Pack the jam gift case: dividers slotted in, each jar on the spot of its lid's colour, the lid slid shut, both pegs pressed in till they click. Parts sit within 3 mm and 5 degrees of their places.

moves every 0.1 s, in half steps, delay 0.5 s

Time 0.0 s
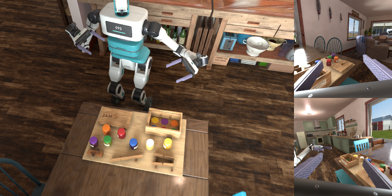C552 R416743549580507441441525423128e363804625 L544768511412507454453482587128e569791603

hold
B500500503
B500500509
B500500518
B500500528
L502500501 B500500537
B500500544
R503500499 B500500551
B500500558
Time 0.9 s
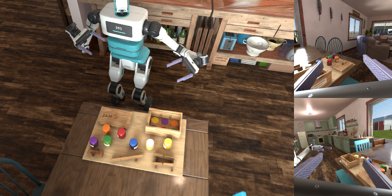C552 R417743548582507443443525422128e363804624 L546768513412507452452482586128e569791604

L501500503 B500500565
B500500570
B500500574
B500500576
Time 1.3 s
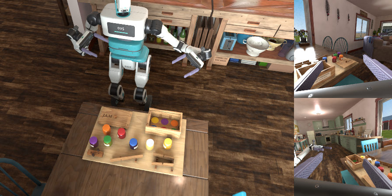C552 R427743543588507453453525415128e364804614 L559768524419507442442482579128e570791616

B500500578
B500500580
B500500580
B500500579
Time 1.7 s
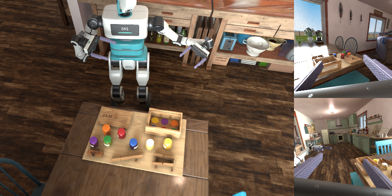C552 R444743538596507472471525408128e368804595 L578768547432507427427482566128e570791637

B500500576
B500500573
B500500569
B500500563
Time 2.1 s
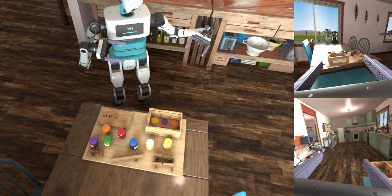C552 R466743536600507496494525403128e378804573 L593768577452507412413482546128e563791663

B500500557
L501500498 B500500550
B500500543
R498500499 B500500535
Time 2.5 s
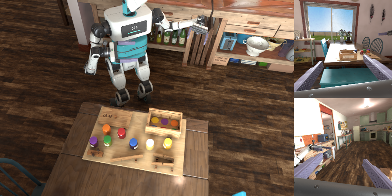C552 R486743540598507519517525405128e392804555 L600768609474507404405482525128e551791686

B500500527
L499500497 B500500517
L499500496 B500500508
B501500499
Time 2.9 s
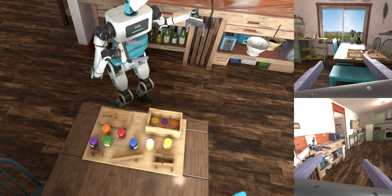C552 R500743545593507535533525409128e405804543 L601768633491507401402482508128e539791701

B502500492
B504500485
B507500478
R499500497 B509500471
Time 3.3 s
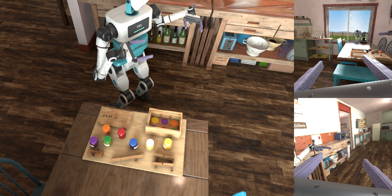C552 R505743548591507542539525411128e412804539 L600768642498507400402483501128e532791707

L501500498 B511500464
L501500498 B513499458
B515499452
B516499446
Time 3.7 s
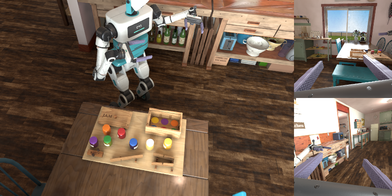C552 R503743546592507539536525410128e411804539 L601768637495507400402483504128e534791705

B518499441
B519499436
L499500497 B520499432
R498500499 B522499428
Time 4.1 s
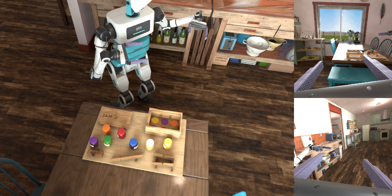C552 R497743537596507528526525407128e405804541 L605768616483507402403482516128e546791693

B523498425
B524498422
B524498420
L500500500500500500500 B524498419
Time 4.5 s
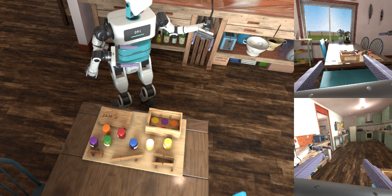C552 R485743526599507509507525403128e396804547 L606768583465507407408482534128e562791671

B524498418
B525498418
B525498418
B524498419
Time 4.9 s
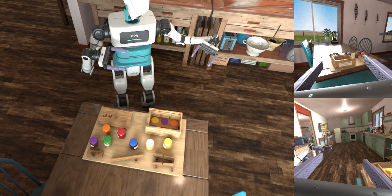C552 R467743514599507486485525404128e386804556 L598768541444507418418482555128e576791638

B524499421
B523499423
B522498426
B521498430
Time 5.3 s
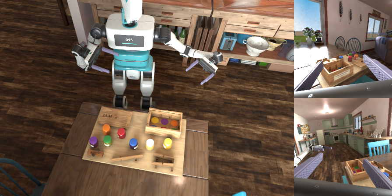C552 R446743507592507461461525411128e378804568 L579768500425507435435482574128e582791600

B520499434
L502500501 B519499438
B517499443
R500500500 B516499448
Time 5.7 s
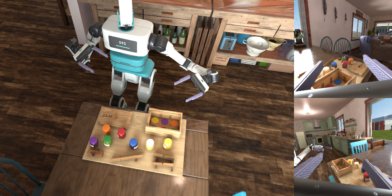C552 R425743506580507440441525423128e373804581 L552768467411507455454482587128e579791562

B514500454
B512500460
L502500501 B510500466
B508500473
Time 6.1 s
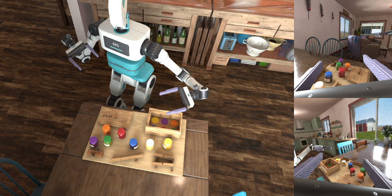C552 R407743509566507426427525437128e371804593 L524768445404507474473482595128e569791532

L502500501 B506500481
R503500499 B504500488
L504500501 B502500494
hold
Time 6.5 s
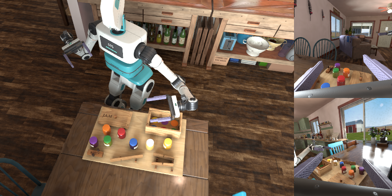C552 R395743513556507417419525447128e372804602 L503768433401507487486482597128e558791513

hold
hold
hold
L500492500500494500500
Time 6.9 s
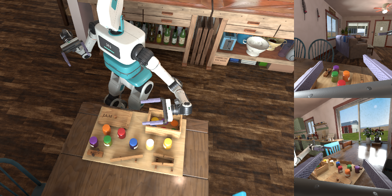C552 R391743514551507414416525452128e372804605 L495768430401507492491482598128e553791504

L500484500500486500500
L503478499500478500500
L504472495502472501500
L505472491504468499500
L506476487504464499483
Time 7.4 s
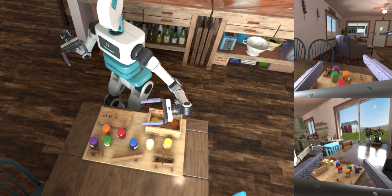C552 R391743514551507414416525452128e373804605 L495768430401507492491482598128e553791504

L510482482507464498500
L513490479509464499500
L515502473511466499500
L517510468513466500500
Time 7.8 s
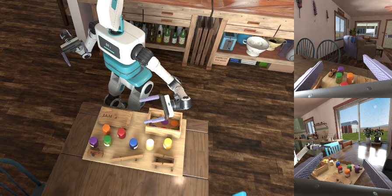C552 R391743514551507414416525452128e373804605 L495763429403507477476482595128e552793511

L521518463513466498500
L522522461515466499500
L523524461517468499500
L522524465515470499500e519478513
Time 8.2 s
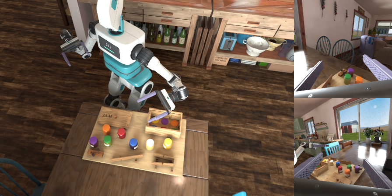C552 R391743514551507414416525452128e373804605 L497759425413511451450478584117e552793521

L513516479509482499500e511488506
Le494506498
Le479524489
Le465540480
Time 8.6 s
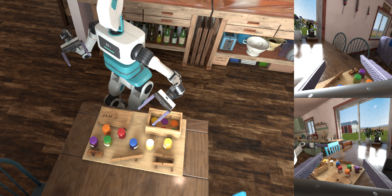C552 R391743514551507414416525452128e373804605 L502762418429518432430470565111e553791527

Le453548470
Le450546466
Le455536470
Le459530471
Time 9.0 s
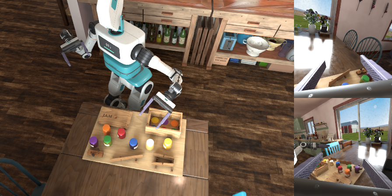C552 R391743514551507414416525452128e373804605 L505766413439524424422466552111e555789528

Le458528469
Le458526467
Le458522467
Le456520466
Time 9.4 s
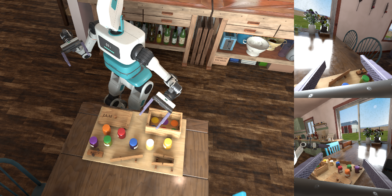C552 R391743514551507414416525452128e373804605 L505766413439523424422466553111e546798522

Le456518466
L505506491504492499482e451516463
L516518478511478499500e415518433
L522524467517470499500e384514411
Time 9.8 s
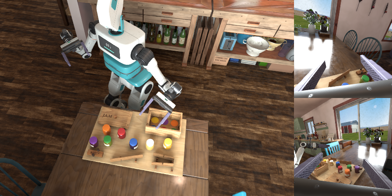C552 R391743514551507414416525452128e373804605 L505766413439523424422466553111e536804515

L522526465519468500500e390498414
L523526468519468500500e410488434
L525528468519466500500e425484447
L525528468519466500483e432482456
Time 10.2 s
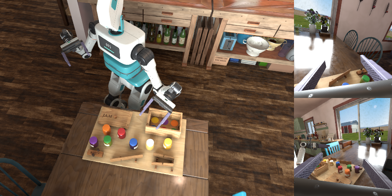C552 R391743514551507414416525452128e373804605 L505766412441524423421466550111e526808507

L525526470519468500500e439478463
L526526473521468501500e443474464
L525528475521468501500e441472468
L523530476521468501500e438470471
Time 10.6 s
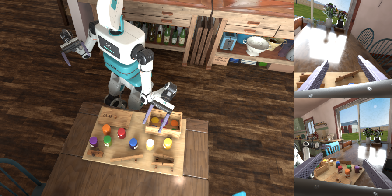C552 R391743514551507414416525452128e373804605 L510772405460535415412460526093e502809490

L523530476521468501500e438466471
L523528476520468503483e438460471
L522526478520468503500e436454470
L522528480520468503500e432444469
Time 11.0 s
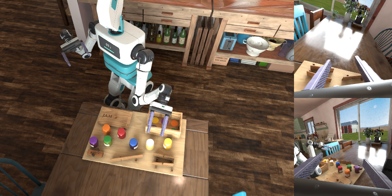C552 R391743514551507414416525452128e373804605 L515778398480547414409458498076e488804481

L519528481520468503500e432432469
L518528483521468505500e431418468
L518528485521468505500e431398466
L513520487516476503500e437392473
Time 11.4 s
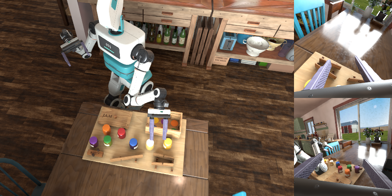C552 R391743514551507414416525452128e373804605 L520784393499560420414459470076e475796474

L504510495508488501500e449402483
Le459410490
Le469410492
Le477412494
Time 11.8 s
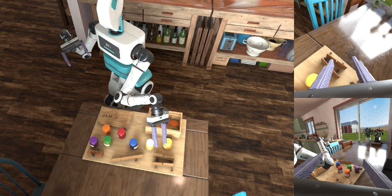C552 R391743514551507414416525452128e373804605 L524790388515572432426463445059e460781467

Le485412495
L500500500500500500500e491406495
Le502406494
Le510408495
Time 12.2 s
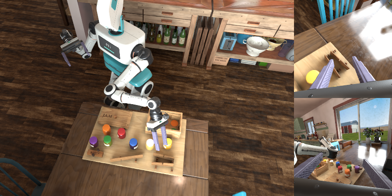C552 R391743514551507414416525452128e373804605 L526793387520577440433466434059e448759462

Le515406499
Le523408499
Le532412500
Le540414501
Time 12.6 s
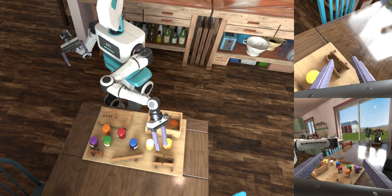C552 R391743514551507414416525452128e373804606 L526793387520577439433466434059e445739461

Le546418503
Le552424503
Le556428504
Le561434506
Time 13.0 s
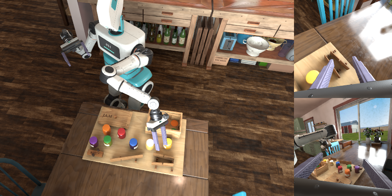C552 R391743514551507414416525452128e372804605 L526793387520577439433466434059e448719460

Le563442506
Le561452508
Le559460507
Le555466506
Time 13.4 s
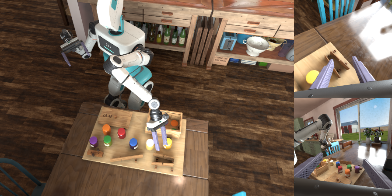C552 R391743514551507414416525452128e372804605 L526793387520577439433466434059e458701461

Le549472506
Le542478506
Le539482505
Le536486506
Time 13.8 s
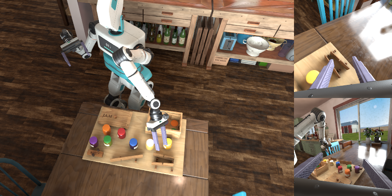C552 R391743514551507414416525452128e372804605 L526793387520577439433466434059e471688462

L500500500500500500482e532488505
L504508495508492503500
L508518488515480505500
L510524482521472507500
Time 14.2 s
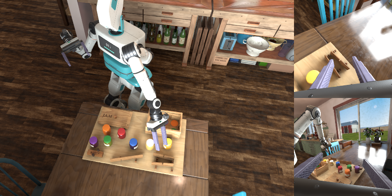C552 R391743514551507414416525452128e373804605 L526793387521577440433466434059e482682463

L510526484522470510500
L509526486520472511500
L507526485520472511483
L505524485521472511500
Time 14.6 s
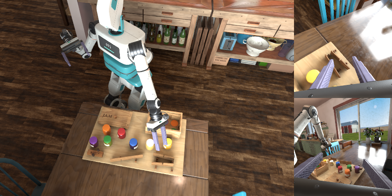C552 R391743514551507414416525452128e373804605 L526794386521579442435467432059e490680464

L503524484521474511500
L503524484521474513500e514554465
L501524484520474515500e502562463
L497526484518474515500e496568463
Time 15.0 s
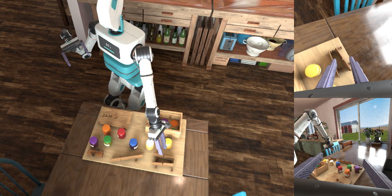C552 R391743514551507414416525452128e373804605 L528799383526588460454475415041e498684459

L498530487516476514500e496574463
L497530489513484511500e495568471
L499528491508492507500e496554480
L499518496503496505500e499528491
